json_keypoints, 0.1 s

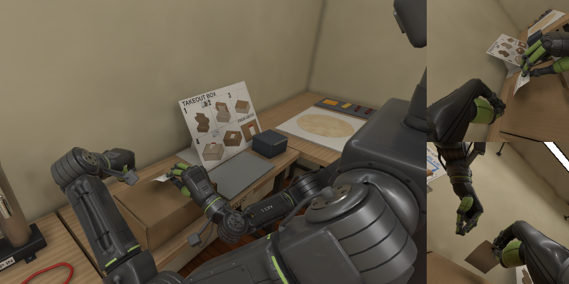R 505 147 968, 97 -1 -26, 26 -1 97, 0, tips 14 42 123, 23 53 125, 5 52 125, -10 43 56, -22 42 51. L 572 241 974, 24 -26 -94, -46 82 -34, 0, tips 14 -41 124, 24 -48 125, 6 -51 125, -10 -41 61, -21 -40 56. Base. Camera 23 506 1412, 59 -65 -49, -73 -68 2
{"right": {"points": [388.8, 147.8, 999.4, 502.1, 147.0, 958.8, 507.3, 146.8, 978.1], "thumb": [14.5, 42.1, 123.3], "index": [22.7, 52.7, 125.0], "middle": [4.9, 52.0, 124.6], "ring": [-10.0, 42.8, 55.9], "little": [-21.9, 41.8, 51.0]}, "left": {"points": [543.5, 271.8, 1086.7, 567.2, 248.8, 970.9, 576.5, 232.4, 977.7], "thumb": [13.8, -41.4, 124.4], "index": [23.5, -48.3, 125.0], "middle": [6.3, -51.4, 124.5], "ring": [-9.6, -41.2, 61.0], "little": [-21.5, -39.7, 55.7]}, "base": [0.0, 0.0, 0.000]}

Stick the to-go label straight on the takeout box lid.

{"right": {"points": [389.3, 146.7, 999.2, 502.6, 146.0, 958.5, 507.8, 145.8, 977.8], "thumb": [15.9, 58.4, 116.4], "index": [21.0, 43.5, 121.3], "middle": [5.5, 43.3, 120.3], "ring": [-10.1, 43.1, 55.6], "little": [-21.6, 41.8, 51.1]}, "left": {"points": [543.6, 271.5, 1086.6, 567.3, 248.6, 970.8, 576.6, 232.3, 977.7], "thumb": [14.3, -45.8, 122.9], "index": [24.2, -50.0, 125.2], "middle": [6.3, -50.5, 124.1], "ring": [-9.7, -41.3, 60.7], "little": [-21.2, -39.7, 55.7]}, "base": [0.0, 0.1, 0.000]}
